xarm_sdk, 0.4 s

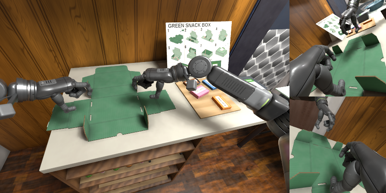R 523 -119 105, 9 43 -90, 44 79 42, 37, tips 15 11 112, 15 82 113, 6 43 74, -10 40 66, -22 39 60. L 522 103 105, 9 -43 -90, -43 80 -42, 36, tips 15 -12 112, 15 -82 113, 6 -44 74, -10 -40 66, -21 -39 60. Base. Head -14 34. Camera 163 -22 445, 69 -20 -69, -24 -97 4
right.set_servo_cartesian([523.1, -118.7, 105.2, 154.7, -6.8, 154.3])
right.set_gripper_position(326)
right.move_thumb(14.5, 10.9, 112.4)
right.move_index(15.4, 81.9, 113.3)
right.move_middle(5.9, 43.5, 74.1)
right.move_ring(-10.0, 39.9, 66.3)
right.move_little(-21.6, 38.8, 59.8)
left.set_servo_cartesian([521.5, 103.3, 104.9, -154.8, -6.5, -154.7])
left.set_gripper_position(321)
left.move_thumb(14.6, -11.5, 111.9)
left.move_index(15.0, -82.0, 113.1)
left.move_middle(5.9, -43.5, 74.0)
left.move_ring(-9.7, -40.2, 66.3)
left.move_little(-21.3, -38.9, 59.5)
base.move(0.0, 0.0, 0.0)
head.move(-14.3, 34.4)

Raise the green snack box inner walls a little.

right.set_servo_cartesian([555.9, -212.0, 79.0, 159.5, -1.9, 165.8])
right.set_gripper_position(330)
right.move_thumb(14.1, 10.3, 112.7)
right.move_middle(5.9, 43.5, 74.0)
right.move_ring(-10.0, 40.0, 66.3)
right.move_little(-20.9, 38.8, 60.5)
left.set_servo_cartesian([555.3, 196.9, 79.1, -159.5, -1.7, -166.1])
left.set_gripper_position(322)
left.move_index(14.9, -81.8, 113.2)
left.move_middle(6.0, -43.5, 74.1)
left.move_ring(-9.8, -40.2, 66.4)
left.move_little(-21.0, -39.3, 60.1)
